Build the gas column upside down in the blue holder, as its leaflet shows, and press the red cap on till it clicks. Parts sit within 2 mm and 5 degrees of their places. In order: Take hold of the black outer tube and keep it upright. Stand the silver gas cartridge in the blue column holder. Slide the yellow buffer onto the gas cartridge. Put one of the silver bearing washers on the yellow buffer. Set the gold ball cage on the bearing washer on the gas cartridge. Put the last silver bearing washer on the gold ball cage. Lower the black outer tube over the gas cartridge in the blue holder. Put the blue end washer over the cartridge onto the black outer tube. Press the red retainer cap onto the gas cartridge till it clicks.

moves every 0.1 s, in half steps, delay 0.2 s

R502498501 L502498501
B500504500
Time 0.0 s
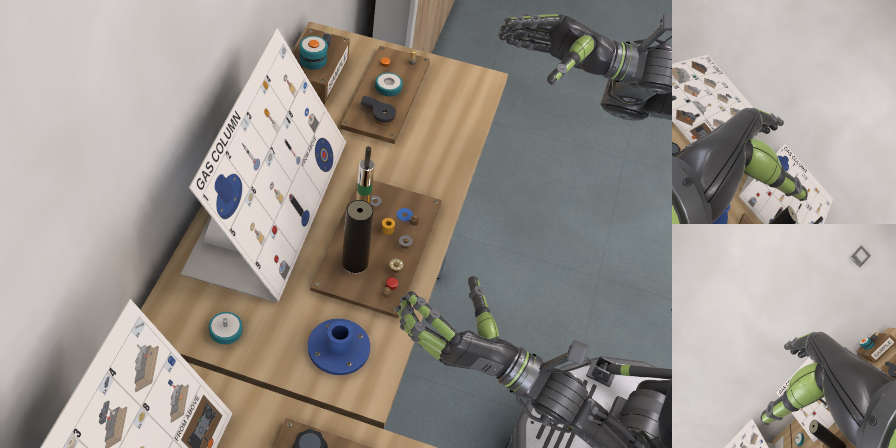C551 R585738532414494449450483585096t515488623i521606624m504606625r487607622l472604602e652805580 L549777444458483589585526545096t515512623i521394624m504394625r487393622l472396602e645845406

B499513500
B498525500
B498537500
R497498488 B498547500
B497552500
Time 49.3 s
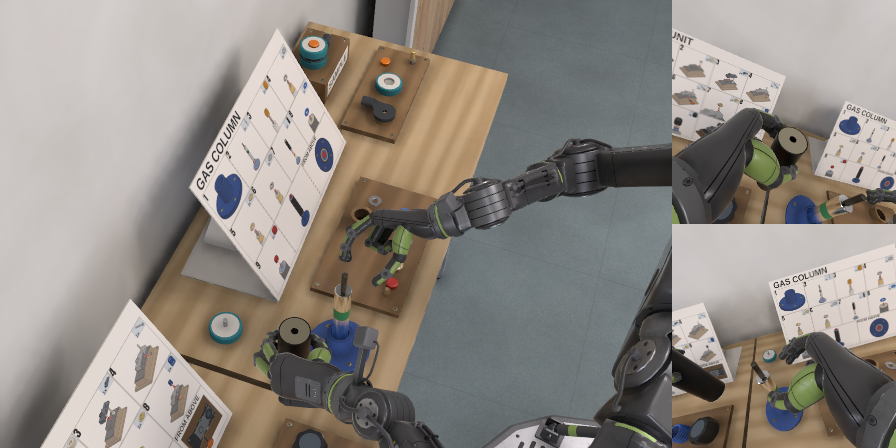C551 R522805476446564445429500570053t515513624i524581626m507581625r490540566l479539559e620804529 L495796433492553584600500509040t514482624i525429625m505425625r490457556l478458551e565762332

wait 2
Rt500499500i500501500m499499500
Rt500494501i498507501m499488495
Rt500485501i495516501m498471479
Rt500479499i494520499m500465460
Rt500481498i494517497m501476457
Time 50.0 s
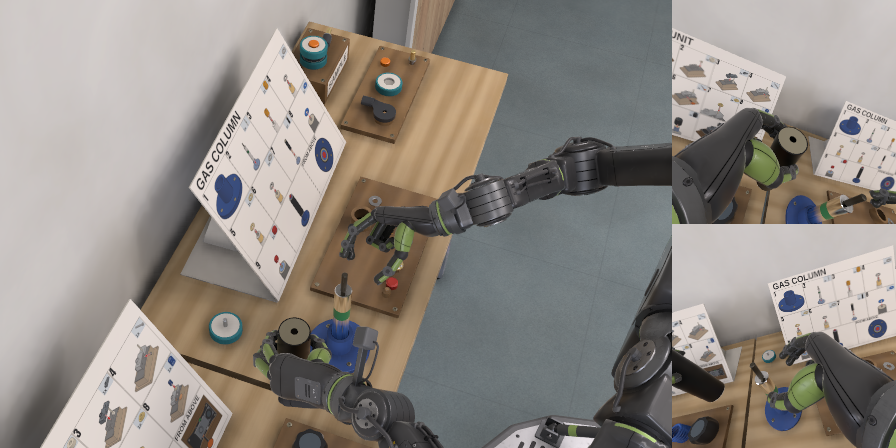C551 R523805476446564445429500570055t515510625i523585626m506574623r490540566l479539559e621804530 L495796433492553584600500509040t514482624i525429625m505425625r490457556l478458551e565762332

Rt500488498m501490473 Lt504472493i497513496
hold
Ri499501499m500500495
R503498502
R505500506500502500500t500511501i499483501
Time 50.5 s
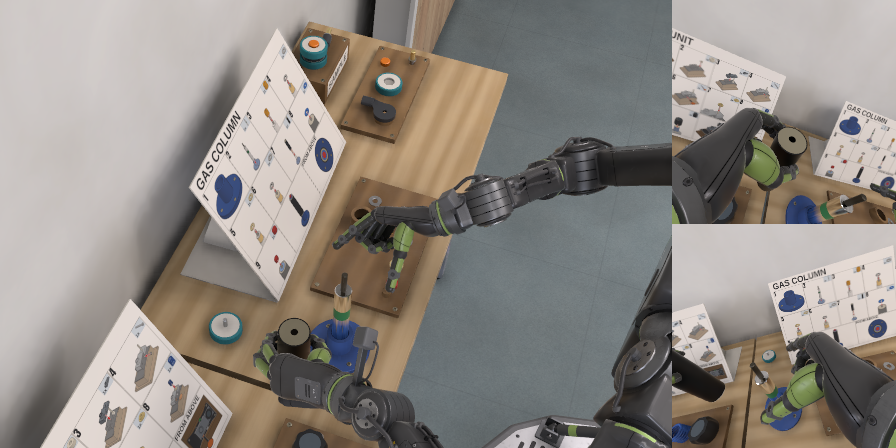C551 R523805476446564445429500570071t515488623i516605624m506543578r490540566l479539559e621804530 L495796433492553584600500509040t515482624i524429625m505426625r490457556l478458551e565762332

R508504513501504498500i499482502
R515510526502510494500t500514501i500483502
R522520541503518492500t500512500i500487500
R527528557505524489500t500512500i500489500e521506513
R532534571505530486500t500512500i500490500e523504517
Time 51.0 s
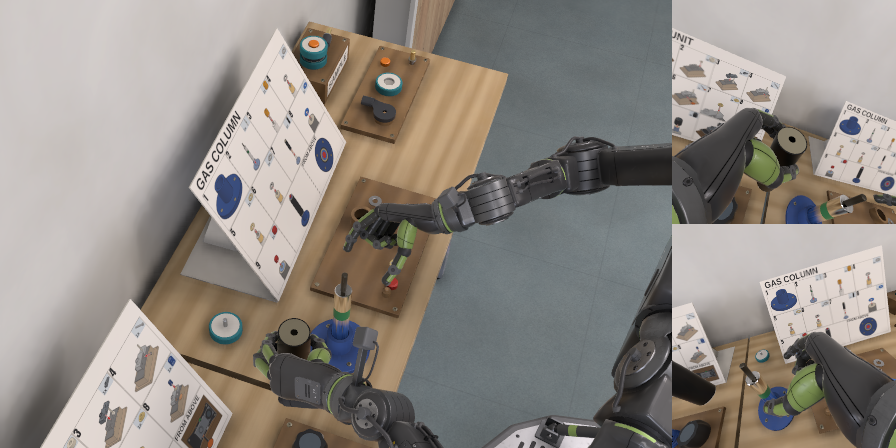C551 R525807480445566449433501574049t515501624i515587626m506544574r490540566l479539559e622804531 L495796433492553584600500509039t515482624i523429625m505426625r490457556l478458551e565762332

R535538578506532485500t500512500i500495500e527508514
R536542579506532485500t500502500i500497500e526508512
R536540579508532486500t500509499i501489498m500500498r500500499l500501499e522506511
R536540579508534486500t500503500i500498500m501500500r500500501l501500500e520506510
R534540579506534485500t500504500m500500501e517504507
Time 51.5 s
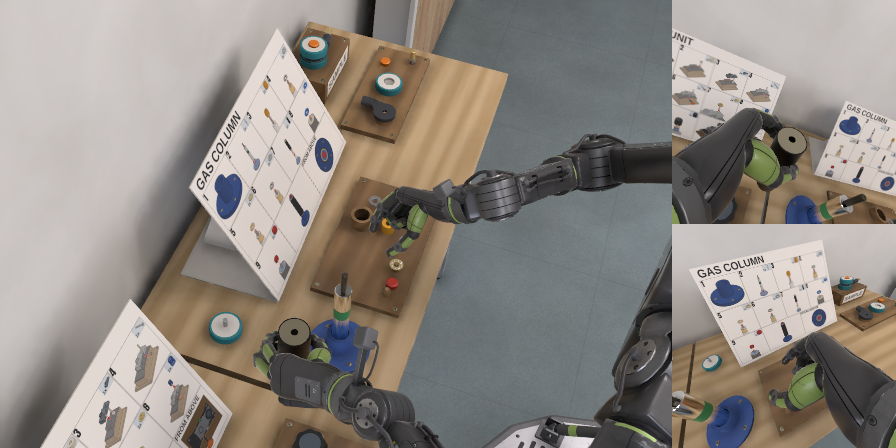C551 R533818501443576469457504590029t515515625i515575626m506544574r490540566l479539559e629807535 L495796433492553584600500509039t515482624i523429625m505426625r490457556l478458551e565762332

R532540578506532485500m500500501r500500501l500500501e515504506
R533544576506532485500e514504505
R530544574506532485500i500501500e510504503
R519542561507526488500e503502500
R508538540503518492500
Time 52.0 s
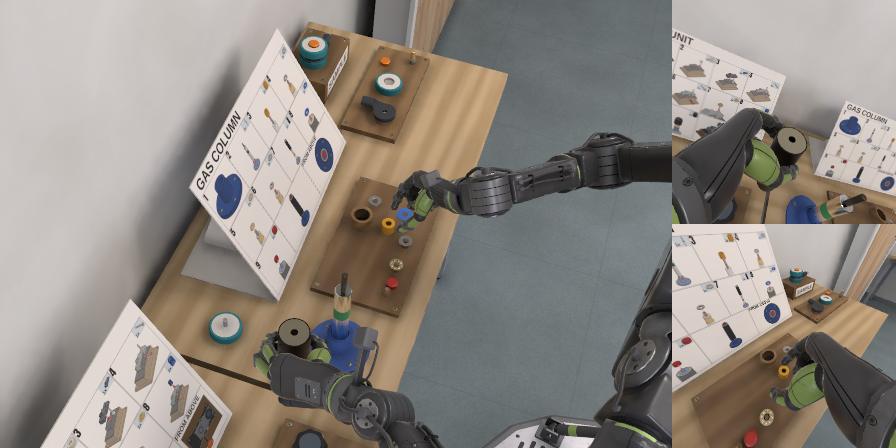C551 R542831524449585492488502599024t515519624i515573626m506544574r490540566l479539560e635808538 L495796433492553584600500509039t515482624i523429625m505426625r490457556l478458551e565762332

R501530523502510497500
R497520508501504498500
R497510500
R500502500
hold
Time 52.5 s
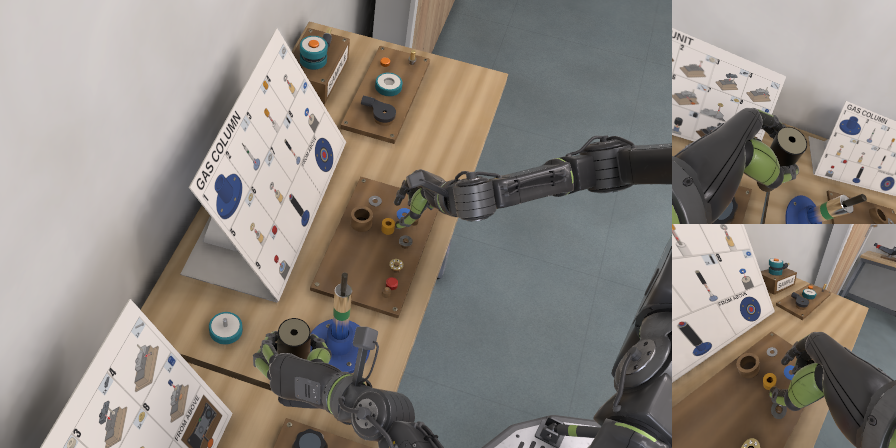C551 R543840532453588500500500600024t515519624i515574626m506544574r490540566l478539560e635809536 L495796433492553584600500509039t515482624i523429625m505426625r490457556l478458551e565762331

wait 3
R497506500
R493516500
R487526498
R484532498
R488526499
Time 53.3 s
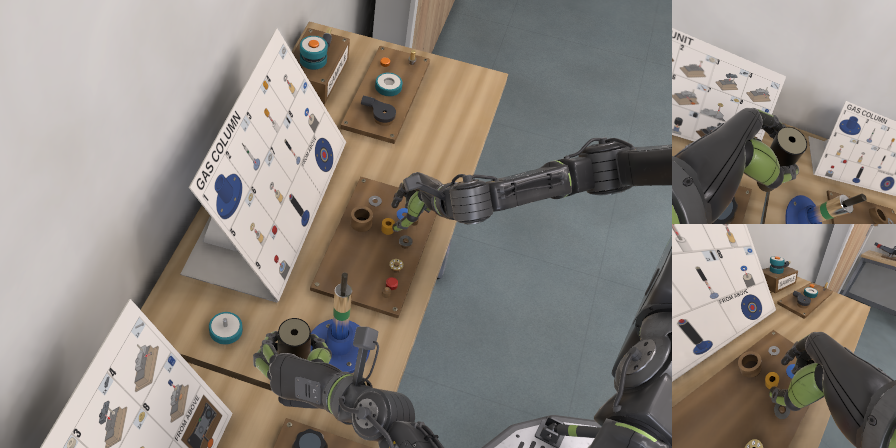C551 R542842532453588500500500600024t515519624i515574626m506544574r490540566l478539560e635810535 L495796433492553584600500509039t515482624i523429625m505426625r490457556l478458551e565762331

R496514499
R500504500
hold
hold
Rt500505500i500495500
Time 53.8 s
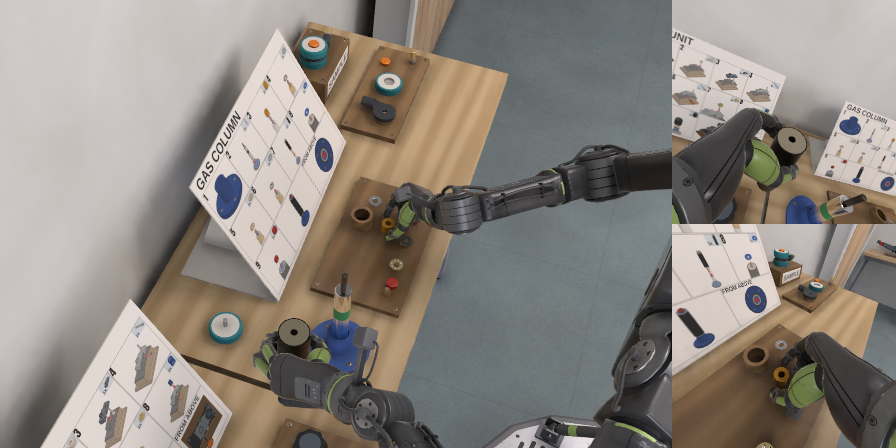C551 R539848531453588500500500600024t515519624i515574626m506544574r490540566l478539560e633811533 L495796433492553584600500509039t515482624i523429625m505426625r490457556l478458551e565762331

hold
Rt500505500i500495500
Rt500505500i500495500
Ri500495500
Rt500504500i500494500
Rt500504500i500494500
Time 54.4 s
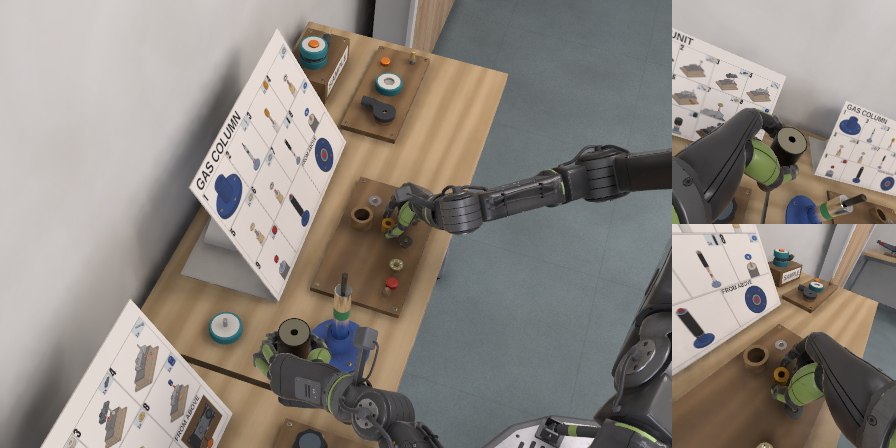C551 R539848531453588500500500600016t515525624i515569626m506543574r490540566l478539560e633811533 L495796433492553584600500509039t515482624i523429625m505426625r490457556l478458551e565762331

R502498501t500505500i500494500
Rt500503499i500496499
Rt500508497i501492497m500500498r500500498l501500498
Rt501512496i502488495m500500497r500500497l501500497
hold
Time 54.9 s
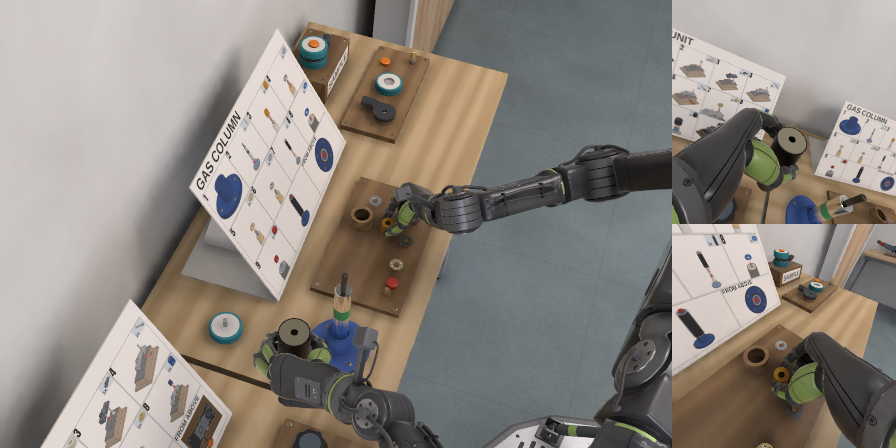C551 R539848531453588500500500600011t515528625i515564626m506543574r490540566l478539560e633811533 L495796433492553584600500509039t515482624i523429625m505426625r490457556l478458551e565762331

R503492500t501512497i502489497m500500497r500500497l501500497
R503482500m500500497r500500497
R501466498500498500500m500500497l500500498e491488508
R497448490500496500500i501489497m500500497r500500497l500500498e486482512
R493440475500492500500
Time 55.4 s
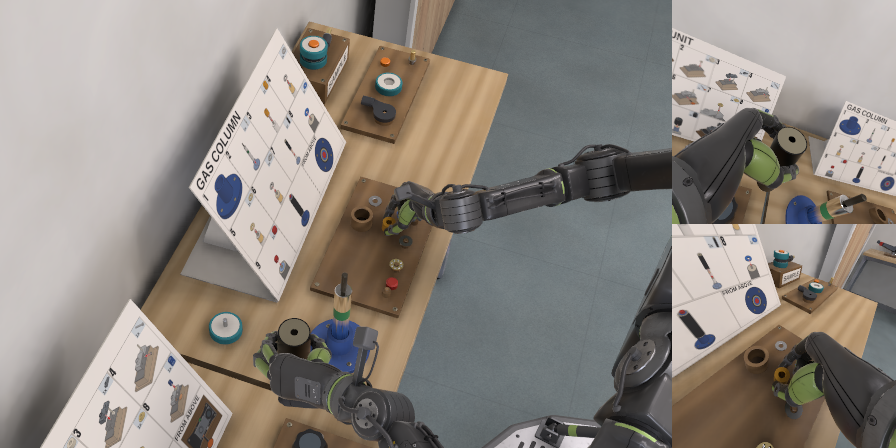C551 R539847531453588500500500600010t515529624i516563625m506544570r490540562l479539556e633811533 L495796433492553584600500509039t515482624i523429625m505426625r490457556l478458551e565762331

R486434458500484500500m500500497r500500497l500501498
R480434443500478500500
R475434432500474500500m500500497r500501498l500501498
R474434427500472500500e455474487
R474434424500472500500e453470486
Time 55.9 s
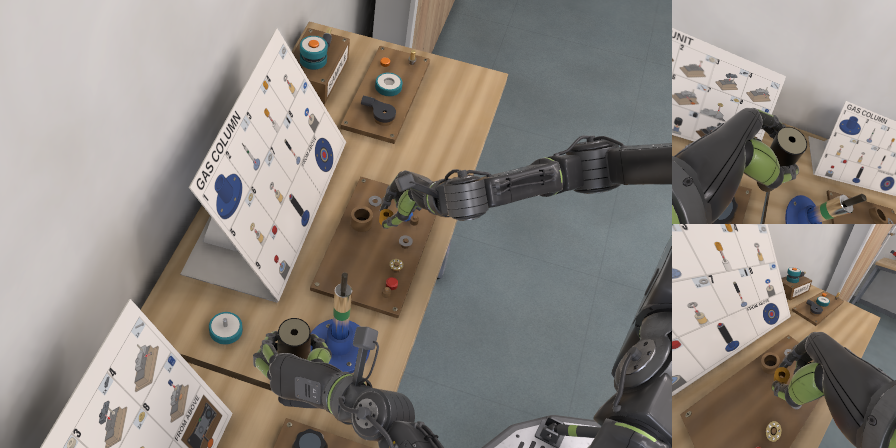C551 R536832524453588495490500600010t515529624i515563625m507544566r491540559l479540553e627806533 L495796433492553584600500509039t515482624i523429625m505426625r490457556l478458551e565762331

R474434424500472500500m500501498r499501499l500501499e451470479
R472432423500472500500e451470476
R471432424499472502500e450468473
R471432424499472502500r500502499e452464470
R473434426500472500500e452460467
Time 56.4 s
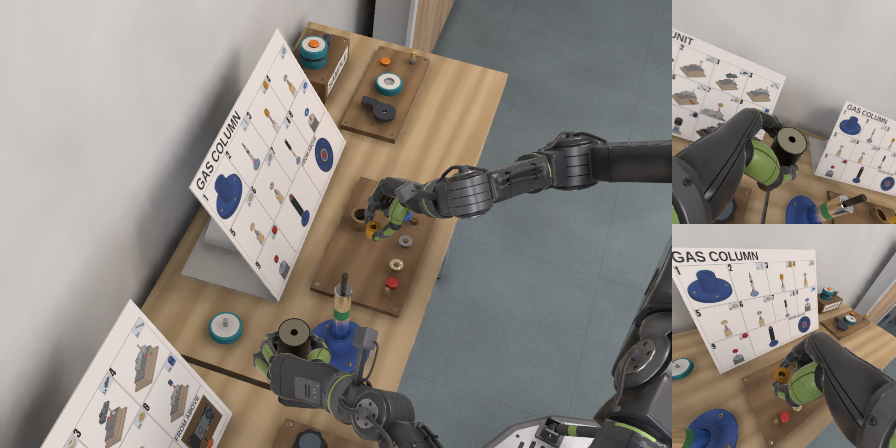C551 R527813501457589483462500593010t515529624i515563625m507545563r490541557l478541551e614799528 L495796433492553584600500509039t515482624i523429625m505426625r490457556l478458551e565762332

R474434424500472500500
R474438427500472500500e456448473
R475440429499474502500e457426488
R480456443499478502500e467428498
R485476457500482500500e478448496
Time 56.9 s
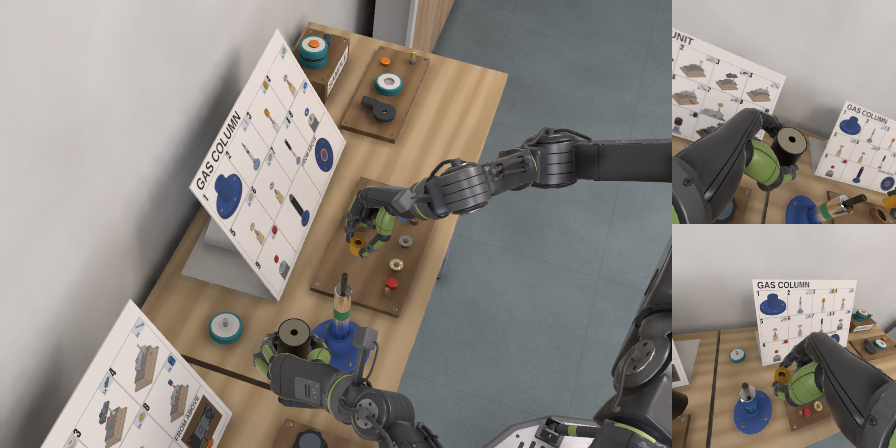C551 R520797481462588472441500581010t515529624i515563625m507545562r490543556l478541551e601787520 L495796433492553584600500509039t515482624i523429625m505426625r490457556l478458551e565762332

R492494474500490500500e488468499
R499504492e496482505
R503506500e501494506
R503502502e500496503
Lt502472493m501514496
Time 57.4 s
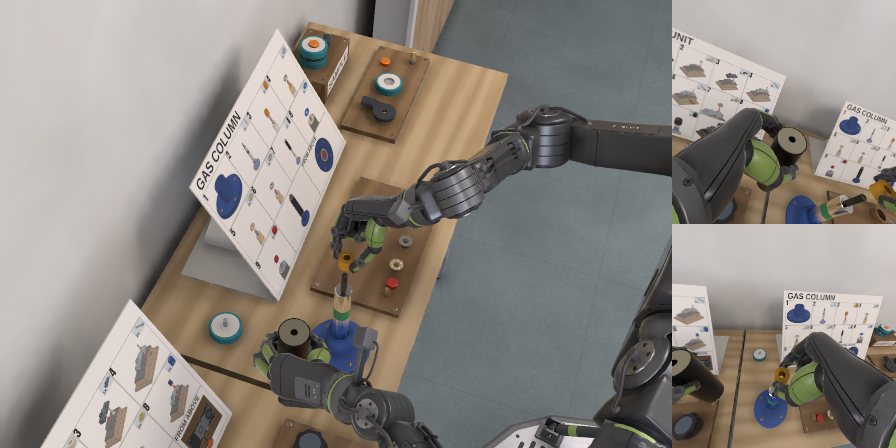C551 R514790468467589467429500570010t515529624i515563625m507545562r490543556l478541551e596774520 L495796433492553584600500509039t515482624i523429625m505426625r490457556l478458551e565762332

hold
hold
hold
R504498501
Lt505472493
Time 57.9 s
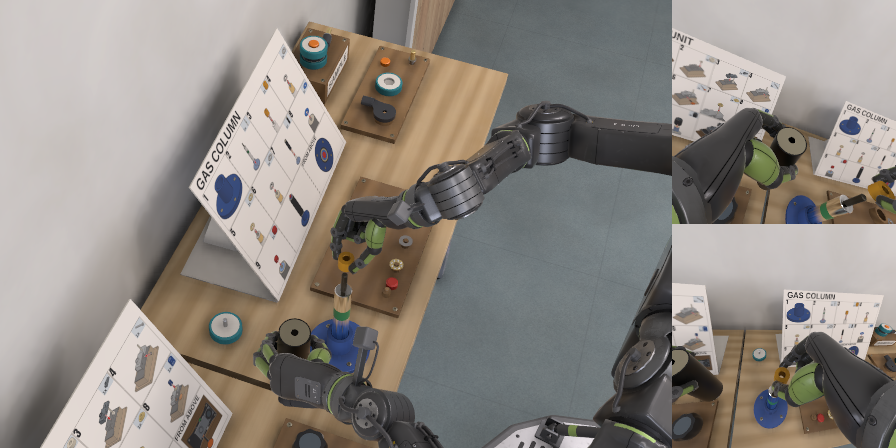C551 R514791468467588467429500570010t515529624i515563625m507545562r490543556l478541551e596774521 L495796433492553584600500509039t513482624i523429625m506426625r490457556l478458551e565762332

hold
hold
R502504497
R501512491e498498496
R502514494e499492502
R503510500e499490504
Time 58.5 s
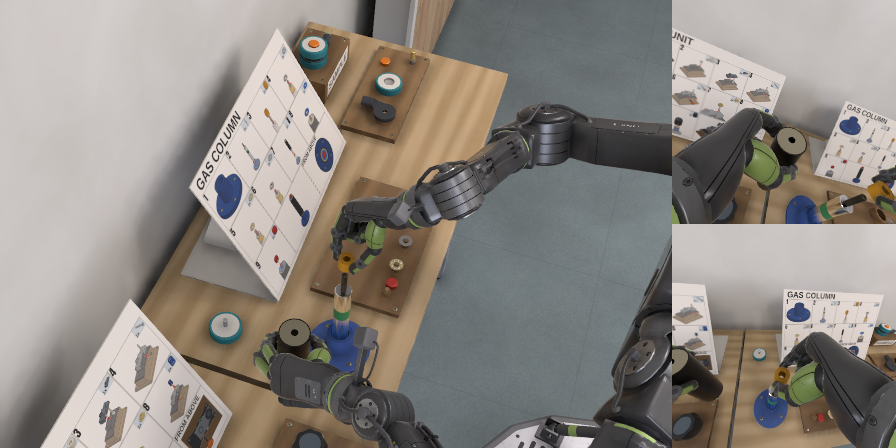C551 R514792468467588467429500570010t515529624i515563625m507545562r490543556l478541551e596774521 L495796433492553584600500509039t514482624i523429625m506426625r490457556l478458551e565762332

R504508501e499490504
R504508501e499490504
R503506502e499490504 Lt505472493
R503508502e501492506
R503514502
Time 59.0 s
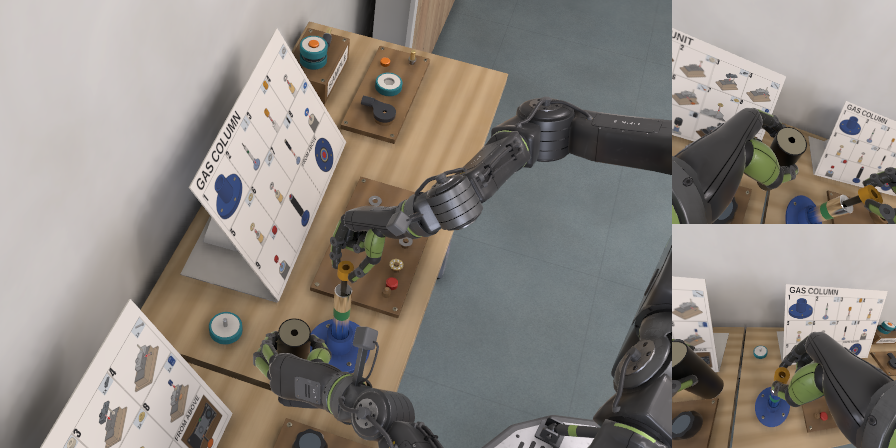C551 R514795467467588467429500570010t515529624i515563625m507545562r490543556l478541551e596772522 L495796433492553584600500509039t514482624i523429625m506426625r490457556l478458551e565762332

R503520500
R503524500
R504522501
R503522502
R503522502
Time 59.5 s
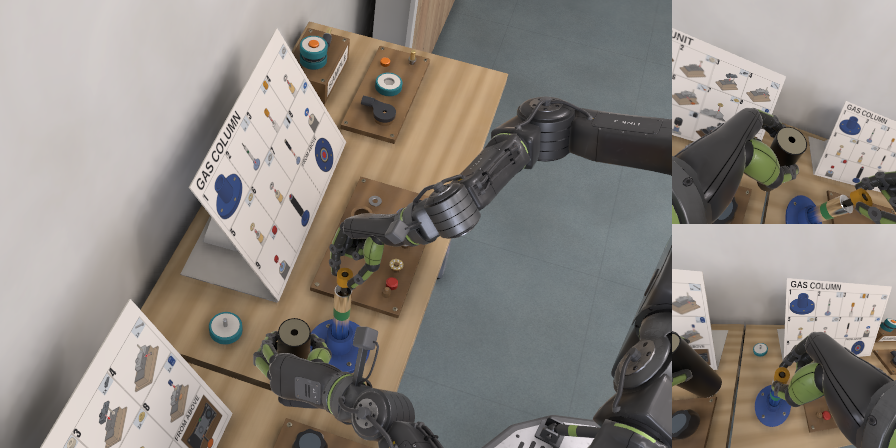C551 R514801466467588467429500570010t515529624i515563625m507545562r490543556l478541551e597773523 L495796433492553584600500509039t515482624i523429625m506426625r490457556l478458551e565762332

R502516501
R502510501
R504504501
hold
hold
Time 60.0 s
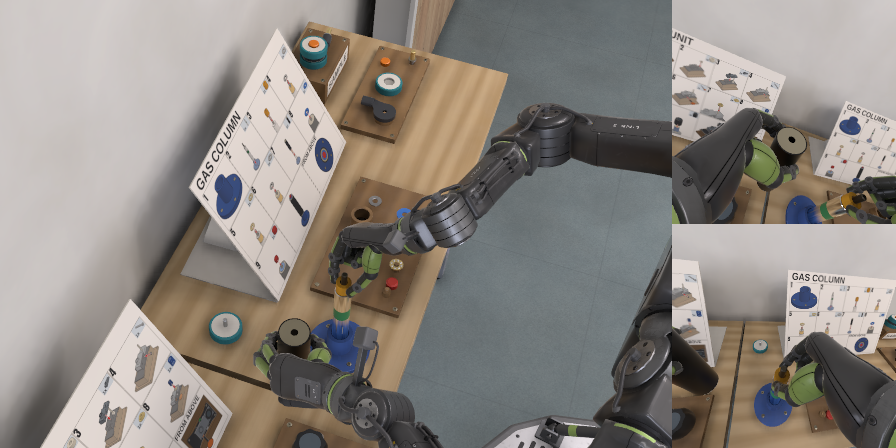C551 R514806467467588467429500570010t515529624i515563625m507545562r490543556l478541551e598776523 L495796433492553584600500509039t515482624i523429625m506426625r490457556l478458551e565762332

hold
Rt501510498i501492498
Rt501500501i500504501m500500502
Rt500485503i499522503r500499502l500500501
Rt499469501i498532501m500500506r500499503
Rt500464499i500532498m500499506r500497507l500499504
Ri501523495m500500506r500498508l501498506
R503496500t500485497m500500506r500499506l500499504
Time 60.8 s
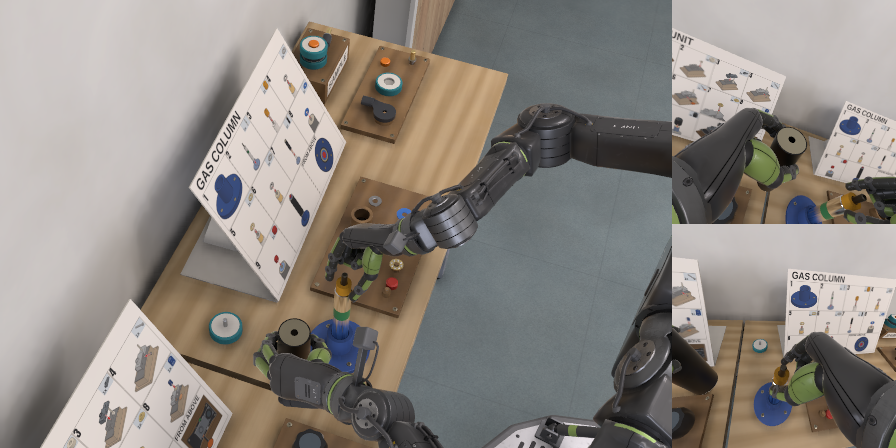C551 R514806467467589467429500570032t515516627i514582628m507545565r490542558l478541552e598776523 L495796433492553584600500509039t515482624i523429625m506426625r490457556l478458551e565762332

Rm500499505
Rr500500502l500500502
Rt500503501i500499500r500500501l501499503 Lt505471493m499514495
R505492504t500511501i500489500
R510484507t500515501i500490500
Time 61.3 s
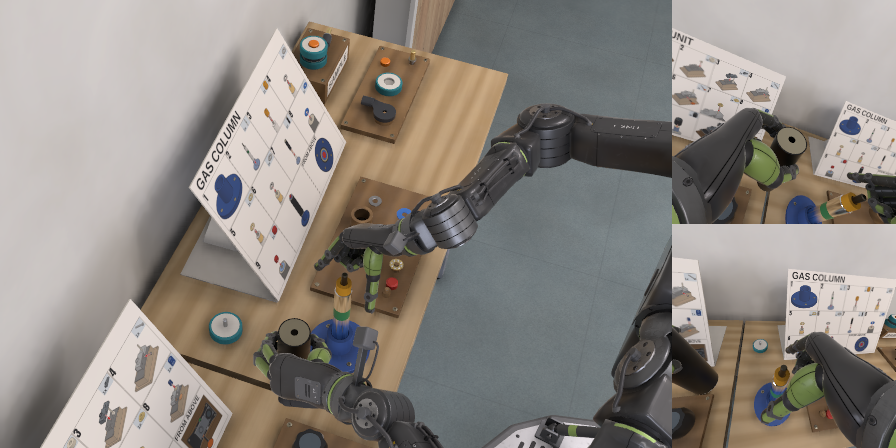C551 R514806467467588467429500570069t515489623i515601625m507543574r490540565l478540557e598776523 L495796433492553584600500509039t515482624i523429625m506426625r490457556l478458551e565762332

R515474521500498500500t500512499
R521470535503494500500t500508495i500493489e511480533
R523484557507488498500t500509489i500489483e523482549
R523508574509484494500t501511483i501490483e535492558
R520528584512482494500t501510486i501491490
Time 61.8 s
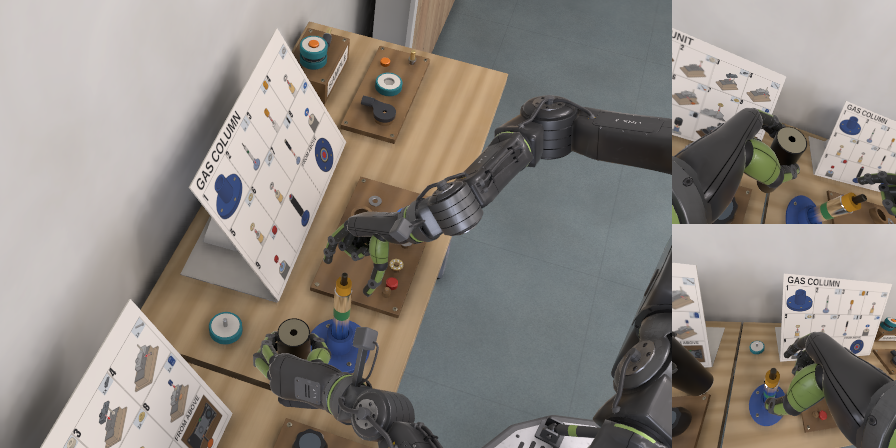C551 R517802471468589467427499569046t515505623i515588624m507543574r490540566l479539560e600774528 L495796433492553584600500509039t516482624i523429625m506426625r490457556l478458551e565762332

R518540587515478493500t501509492i501497497
R518546587515478493500t500503498i501495500 Lt502472493
R518546587513478492500t500502499i500499500 L503496500
R517544585513478492500t500502499i500497499m500500499r500500499l500500499e542496541
R518544587515480493500t500501500i500499500m499500500r499500500l500501500
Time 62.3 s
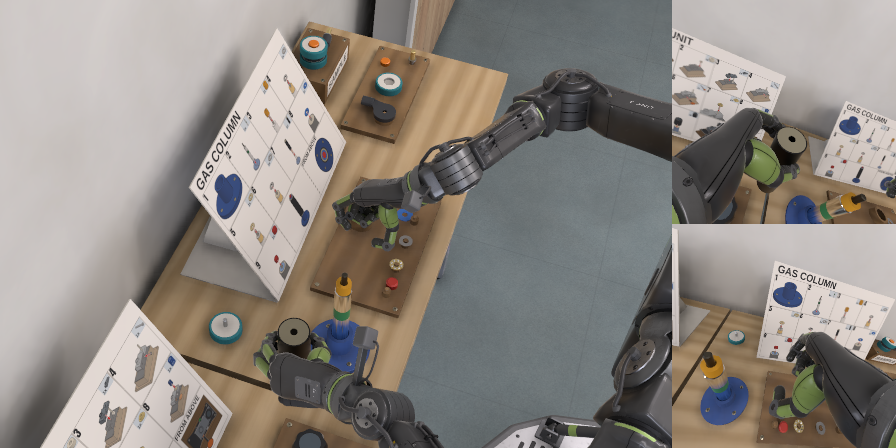C551 R522810494478594473416496554025t517519607i516575607m507543574r490540566l479539560e612774543 L495796433492553584600500509039t516482624i523429625m506426625r490457556l478458551e565762331

R518544587515480493500t500502500i501497500m500500499r500500499l500500499
R518544587515478493500t500499500i500500501m500501500r500500501l500500501
R518544587514478495500t500502499i500498499m500500499r500500499l500499500
R518546587514478495500t500501500i499501500m500500501r500500501
R517546585515478493500t500501500e519494514
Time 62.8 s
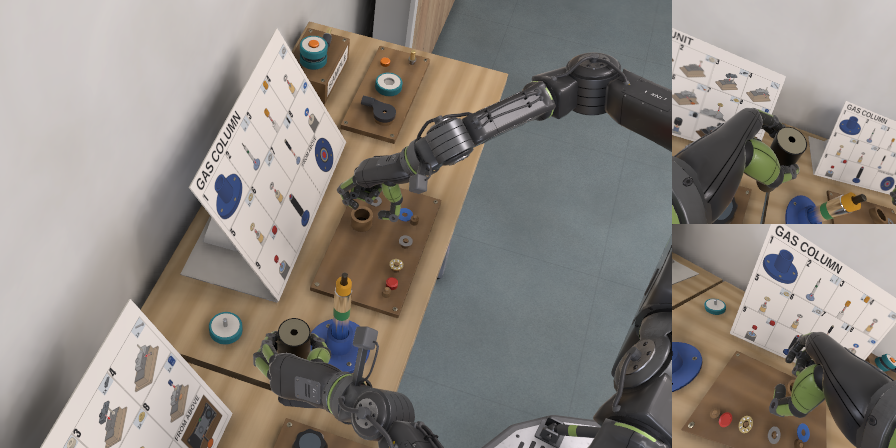C551 R526824518490598484406496535022t516520606i517571607m506543574r490540566l479539559e623774553 L495796433492553584600500509039t515482624i523429625m506426625r490457556l478458551e565762331

R517544585515480493500
R516542576514482495500i500501500
R516546569511482495500
R512544551508486496500
R506538532506492499500
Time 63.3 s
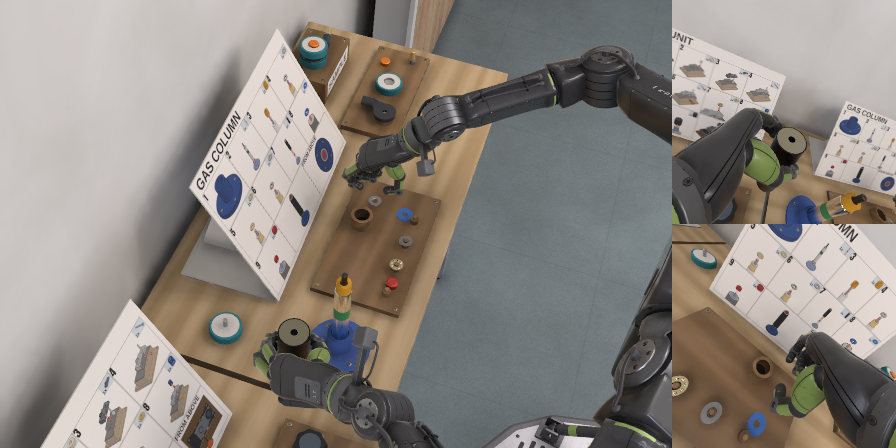C551 R531837541498600495401498515022t516521606i517572607m506543575r490540566l478539559e629774557 L495796433492553584600500509039t515482624i523429625m506426625r490457556l478458551e565762331

R504528515
R504518505
R503506500500500500500
Lt502472492i499512497
hold
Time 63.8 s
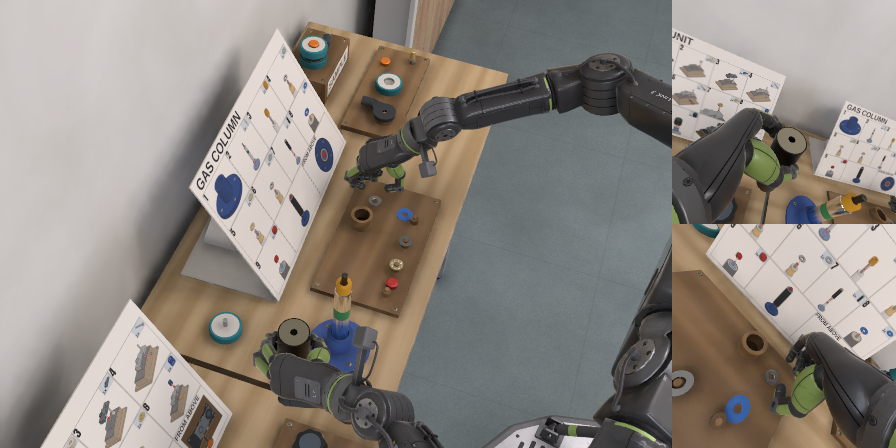C551 R532847550500600500400500508022t516521606i517573607m506543575r490540566l478539559e629777556 L495796433492553584600500509039t515482624i523429625m506426625r490457556l478458551e565762331

hold
hold
R503506500
R504516498
R505524496
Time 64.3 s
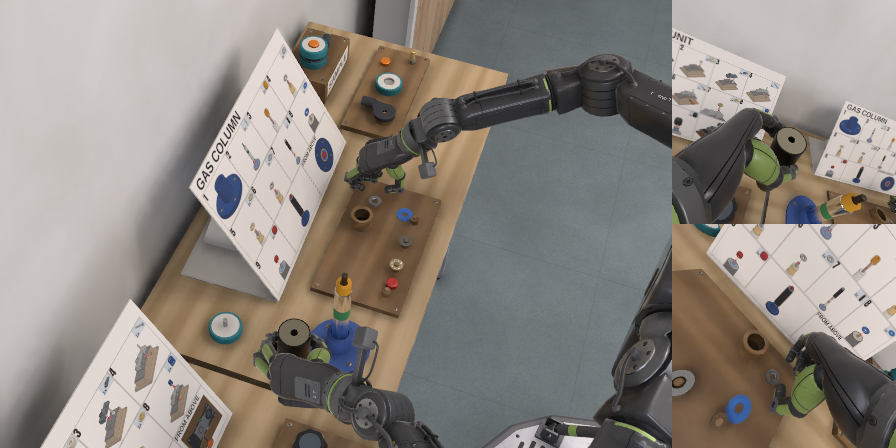C551 R532847549500600500400500508022t516521606i517573607m506543575r490540566l478539559e629778556 L495796433492553584600500509039t515482624i523429625m506426625r490457556l478458551e565762331

R505528496
R504522498
R503514500
R503506502
Re496494499
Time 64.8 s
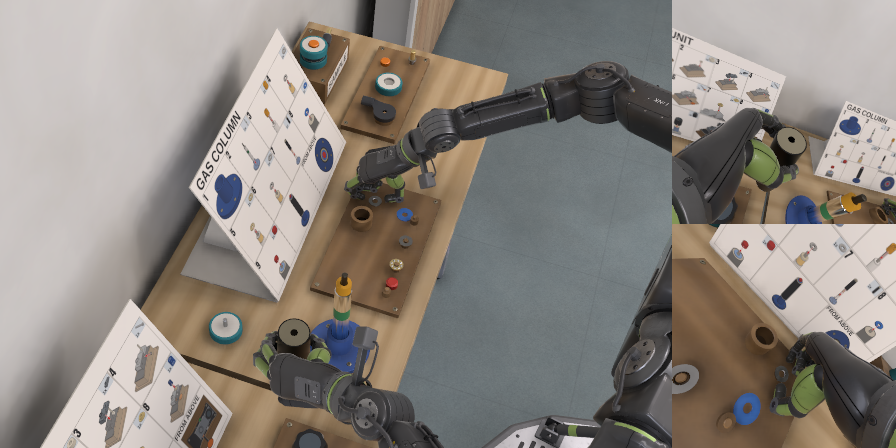C551 R533854549500600499400500508022t516521606i517573607m506543575r490540566l478539559e629781554 L495796433492553584600500509039t515482624i523429625m506426625r490457556l478458551e565762331

hold
hold
R504502501t501505500i500496501
hold
hold
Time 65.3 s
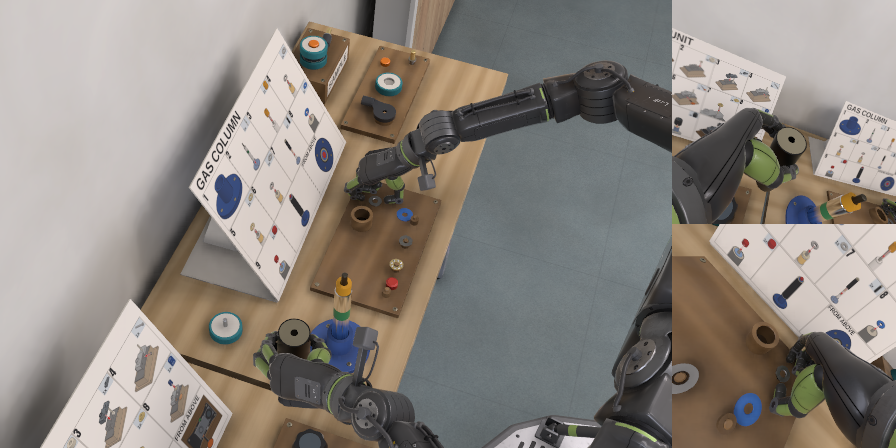C551 R532854549500600500400500508022t516521606i517572607m506543575r490540566l478539559e628780554 L495796433492553584600500509039t515482624i523429625m506426625r490457556l478458551e565762332

Ri500496501
Ri500496501
Rt500501501i500496501
Rt500502500i500496500
Rt500503500i500495500
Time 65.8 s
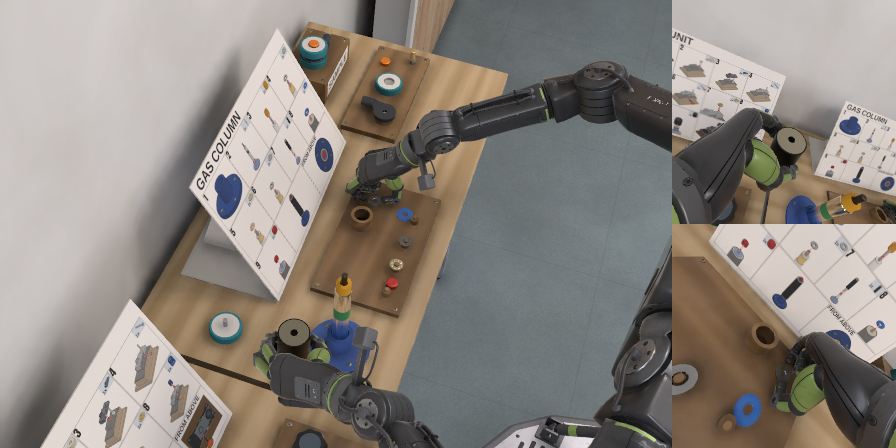C551 R532854549499600500400499508014t517526606i517567607m506543575r490540566l478539559e628780554 L495796433492553584600500509039t515482624i523429625m506426625r490457556l478458551e565762331

Rt500504500
Rt499500500i500500501
Rt500502499i500498499m500500499r500500499l500501499
Rt500503498i500497498m500500497r500500497l501501497
R504502501
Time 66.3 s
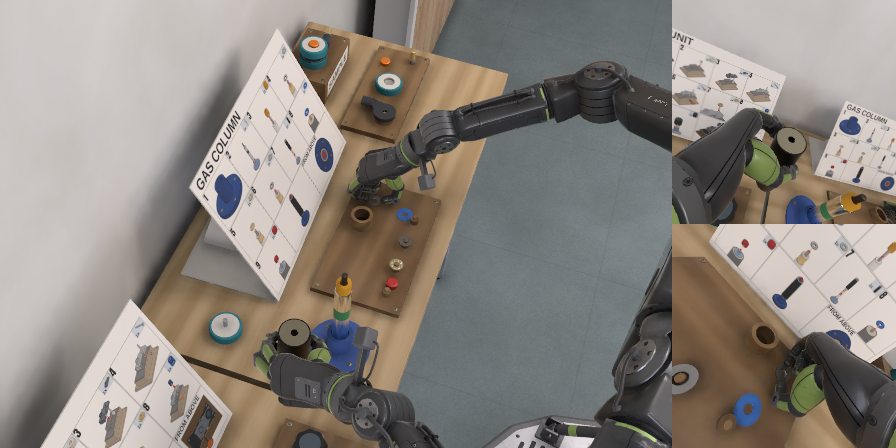C551 R532854549499600500400499508011t517528607i518563608m506543575r490540566l478539559e628780554 L495796433492553584600500509039t515482624i523429625m506426625r490457556l478458551e565762331

R504494501t501504499i501496499m500500497r500500497
R504482501m500500497r500500497l500500498
R501466498t500503499i501495499m500500497r500500497l500500498
R500454493
R498448476m500500497r500500497l500501498
